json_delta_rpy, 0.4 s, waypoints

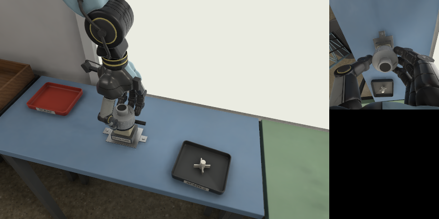R 511 -186 104, 0 0 -100, 84 -54 0, 62, tips 0 -41 175, 30 32 177, 0 44 178, -30 33 177. Camera 39 -234 605, 69 -11 -72, -11 -99 5

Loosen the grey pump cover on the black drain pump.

{"arm": {"position": {"x": -0.1, "y": -1.2, "z": 0.1}, "rotation": {"roll": 0.2, "pitch": -0.1, "yaw": 41.8}, "grip": 0.31, "thumb": {"thumb_x": 0.0, "thumb_y": 24.7, "thumb_z": -6.3}, "index": {"index_x": 0.0, "index_y": -6.0, "index_z": -1.6}, "middle": {"middle_x": 0.0, "middle_y": -21.6, "middle_z": -3.3}, "ring": {"ring_x": 0.0, "ring_y": -7.7, "ring_z": -1.3}}}
